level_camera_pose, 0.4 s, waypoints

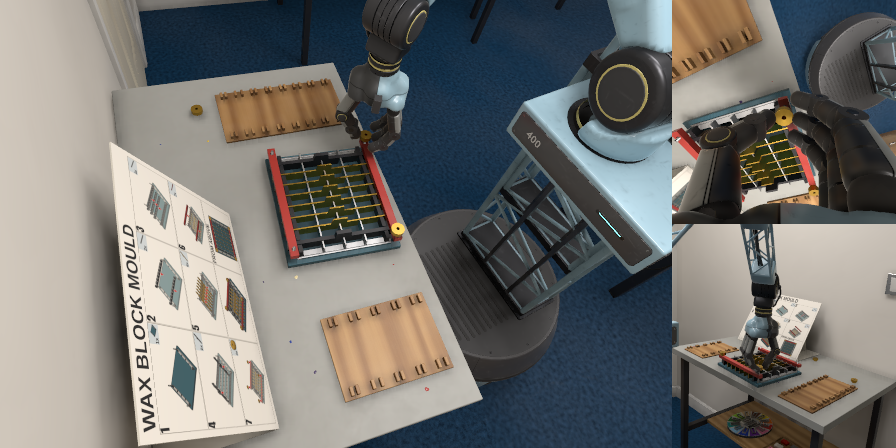R 149 723 661, 0 100 -1, 99 0 -12, 22, tips 0 -23 176, 30 16 177, 0 21 178, -30 17 177. Camera 1610, 10 86 51, 99 -11 0
R537681415500600499599500488022t500500500i500500500m500500500r500500500

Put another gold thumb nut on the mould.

R537681415500600500599499488007t500506498m500493498r500499500
